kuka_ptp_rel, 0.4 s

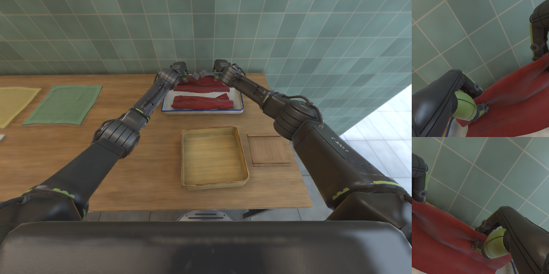R joints 69 7 -75 41 16 -30 66, 772 -49 60, 45 15 -88, 89 1 45, 1, tips 15 32 125, 25 51 126, 6 47 125, -10 43 56, -22 42 52. L joints 57 7 -41 45 9 -31 39, 772 99 49, 45 -15 -88, -89 -1 -45, 0, tips 16 -35 125, 24 -50 126, 5 -45 124, -10 -43 56, -22 -42 51. Torso joints 405. Base. Head 0 57. Camera 95 0 540, 54 0 -84, 0 -100 0

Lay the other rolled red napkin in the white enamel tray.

R: PTP_REL {A1 1.03, A2 0.67, A3 -0.74, A4 1.29, A5 9.11, A6 -3.49, A7 -6.20}
R: GRIP(0.1)
L: PTP_REL {A1 0.43, A2 0.54, A3 -0.52, A4 1.45, A5 4.49, A6 -5.18, A7 -2.56}
